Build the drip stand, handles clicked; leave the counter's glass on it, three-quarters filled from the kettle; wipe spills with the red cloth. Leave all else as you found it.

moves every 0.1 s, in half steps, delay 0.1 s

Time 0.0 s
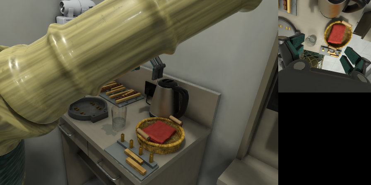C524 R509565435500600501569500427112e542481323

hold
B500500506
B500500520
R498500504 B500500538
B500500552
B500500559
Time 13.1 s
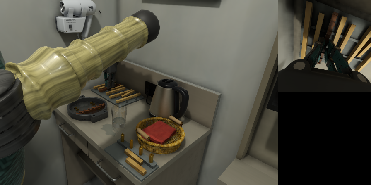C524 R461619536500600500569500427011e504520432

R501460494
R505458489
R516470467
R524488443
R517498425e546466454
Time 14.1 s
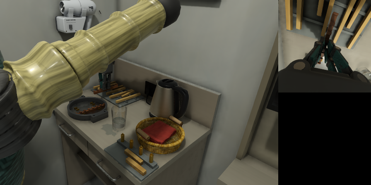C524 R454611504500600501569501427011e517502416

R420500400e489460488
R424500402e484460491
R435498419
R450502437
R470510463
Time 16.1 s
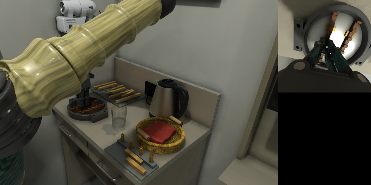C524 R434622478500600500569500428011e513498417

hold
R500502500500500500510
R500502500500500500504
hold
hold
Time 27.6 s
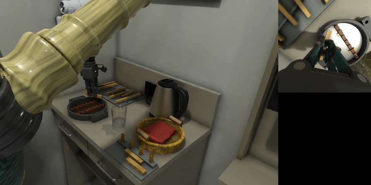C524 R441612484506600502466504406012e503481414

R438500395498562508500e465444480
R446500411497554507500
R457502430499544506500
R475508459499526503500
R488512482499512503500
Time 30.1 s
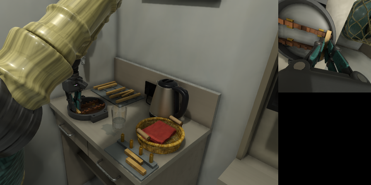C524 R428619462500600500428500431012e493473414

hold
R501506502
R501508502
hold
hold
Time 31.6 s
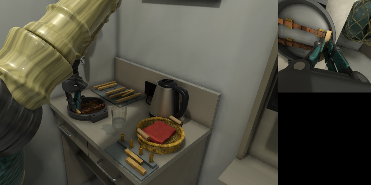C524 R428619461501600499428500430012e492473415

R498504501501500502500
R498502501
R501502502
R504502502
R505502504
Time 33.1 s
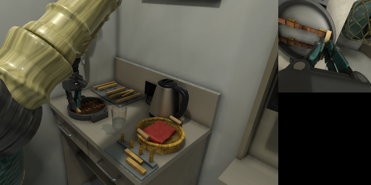C524 R428616462500600500428500430012e493471413

hold
hold
hold
R500508500
R500516500500498500500
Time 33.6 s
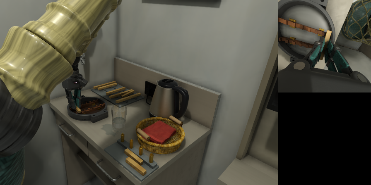C524 R428616462500600500428500430012e493471413

R501520502
R501518502
R499512498
hold
hold
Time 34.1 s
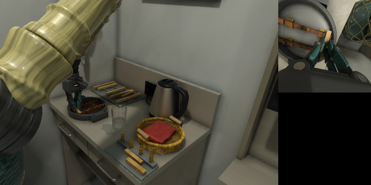C524 R428619462501600499429500430012e492473415

hold
R500504500
R500502500
hold
R501502502
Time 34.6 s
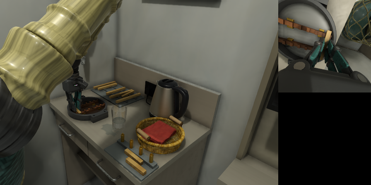C524 R428619462500600500429500430012e493473415

hold
hold
R500504500
R500506500
hold
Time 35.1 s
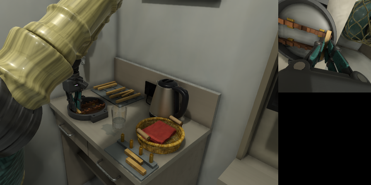C524 R428619462501600499429500430012e493473415

R500506500
hold
hold
R500504500
R500502500
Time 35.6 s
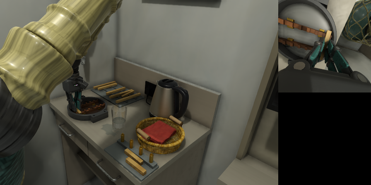C524 R428619462501600499429500430012e493473415

R499502498
R496502498
hold
hold
R499504498
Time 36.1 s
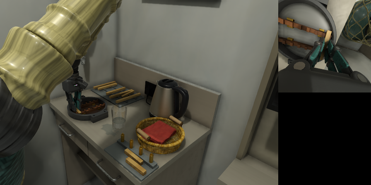C524 R428619462501600500429500430012e492473415

R499506498
hold
hold
R499506498
hold
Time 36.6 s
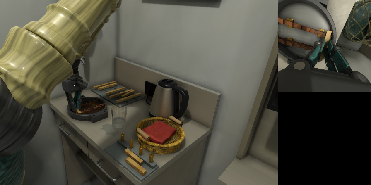C524 R428619462501600499429500430012e492473415

R499502498
R500502500
R502502503
hold
R502502503
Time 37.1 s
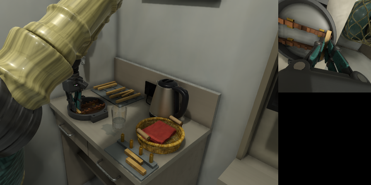C524 R428619462500600499429500430012e493473415

R501504502
R501506502
hold
R501506502
hold
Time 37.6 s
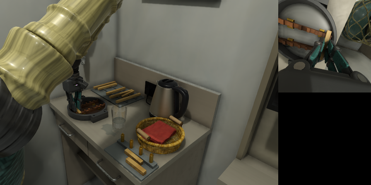C524 R428619462501600499429500430012e493473415

hold
R500498500
R500490500
R499482498
R498480497
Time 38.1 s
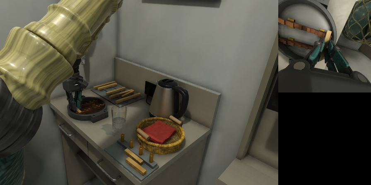C524 R428617462500600500429500430012e494472413

R497488499
R498496501
hold
hold
R500508500e491500504
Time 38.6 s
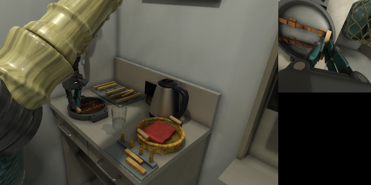C524 R428616462500600500429500430012e494471412

R500518500
R500520500
R500516500
R500512500
hold
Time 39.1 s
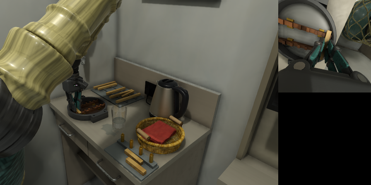C524 R428619462501600499429500430012e492473415

hold
R500504500
R500502500
hold
R501502502
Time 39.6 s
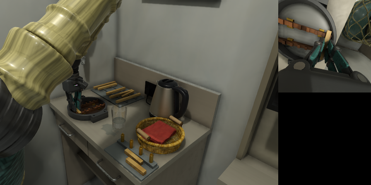C524 R428619462500600500429500430012e492473414

hold
hold
R500504500
R500506500
hold
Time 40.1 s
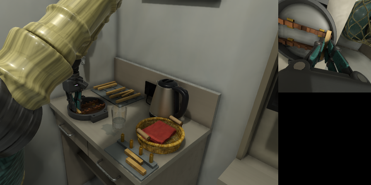C524 R428619462501600499429500430012e492473415

R500506500
hold
hold
R500504500
R500502500
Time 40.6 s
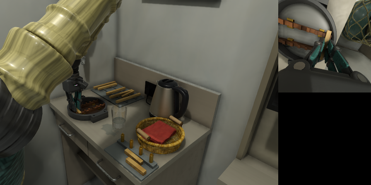C524 R428619462501600499429500430012e492473415

R499502498
R498502497
hold
hold
R497504499
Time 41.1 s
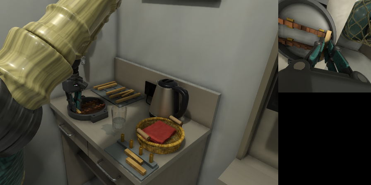C524 R428619462501600500429500430012e492472414

R497506499
hold
hold
R499504498
R499502498
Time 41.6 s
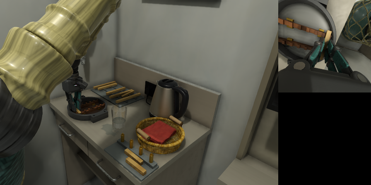C524 R428619462501600499429500430012e492472415

R501502502
R502502503
hold
R501502502
R501504502
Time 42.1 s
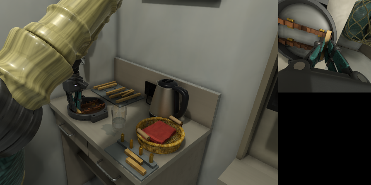C524 R428619462500600500429500430012e493473414

R501506502
hold
hold
hold
R500498500
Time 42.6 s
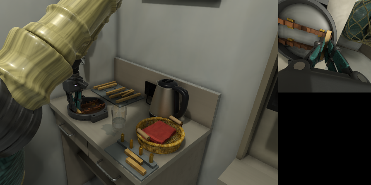C524 R428619462501600499429500430012e493473415

R500490500
R499482498
R498480497
R499488498
hold
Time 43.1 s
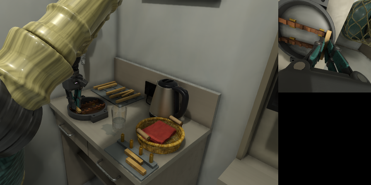C524 R428616461500600500429500430012e494471412

hold
hold
R498508501
R498516501
R500520500
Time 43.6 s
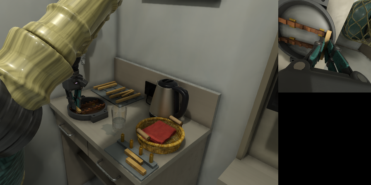C524 R428617462500600500429500430012e493472413

R500518500
R499510498
hold
hold
R500504500
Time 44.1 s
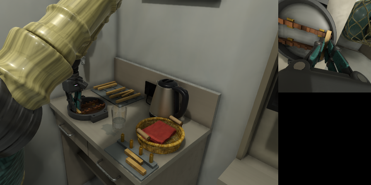C524 R428619462501600499429500430012e493473415

R500502500
hold
R501502502
hold
hold
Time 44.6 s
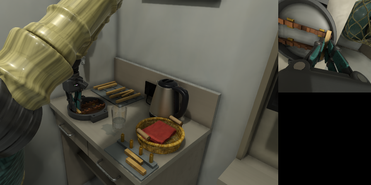C524 R428619462500600500429500430012e493473414

R500504500
R500506500
hold
R500506500
hold
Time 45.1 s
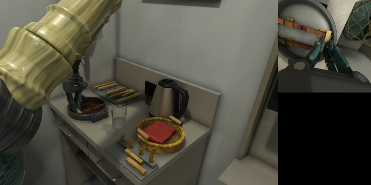C524 R428619462501600499429500430012e493473415

hold
R500504500
R500502500
R499502498
R498502497
